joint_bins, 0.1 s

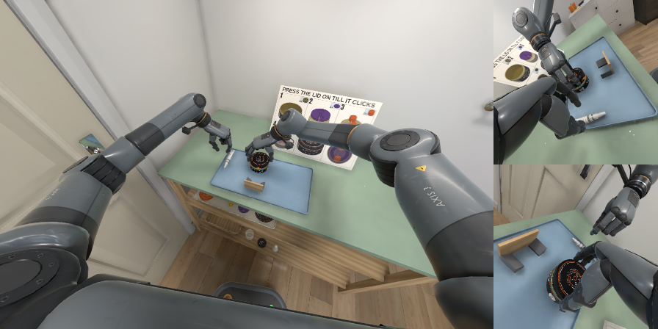R joints 84 27 -112 46 -19 50 94, 639 21 861, 0 -1 -100, 2 100 -1, 83, tips 16 -2 124, 28 98 125, 6 98 125, -14 43 57. L joints 50 47 -39 75 96 -76 -58, 639 190 896, 0 -1 -100, -11 99 -1, 16, tips 16 -24 123, 25 -68 125, 6 -44 75, -13 -40 67. Torso joints 649. Base. Camera 128 11 1401, 65 9 -75, 14 -99 0

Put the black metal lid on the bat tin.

127 127 128 128 128 127 128 182 128 128 128 128 128 128 128 128 128 128 128 128 128 128 128 128 128 128 128 42 128 128 128 128 128 128 128 128 128 128 128 128 128 128 128 128
